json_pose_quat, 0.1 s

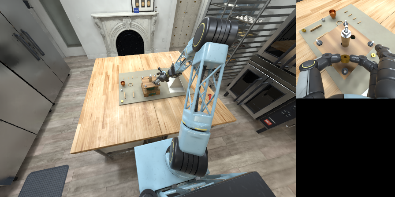R 801 -71 1096, 50 50 -71, 70 -71 0, 21, tips 0 -25 157, 30 95 176, 0 20 160, -30 96 176. Base. Camera 15 186 1792, 62 -14 -77, -22 -98 0
{"arm": {"position": [0.801, -0.071, 1.096], "rotation": [0.145, -0.854, -0.352, -0.354], "gripper": 0.021, "thumb": [0.000, -0.025, 0.157], "index": [0.030, 0.095, 0.176], "middle": [0.000, 0.020, 0.160], "ring": [-0.030, 0.096, 0.176]}, "base": [0.000, 0.000, 0.000]}

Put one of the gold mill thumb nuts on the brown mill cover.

{"arm": {"position": [0.802, -0.071, 1.097], "rotation": [0.184, -0.812, -0.333, -0.443], "gripper": 0.006, "thumb": [0.000, -0.020, 0.155], "index": [0.030, 0.096, 0.176], "middle": [0.000, 0.012, 0.157], "ring": [-0.030, 0.095, 0.176]}}
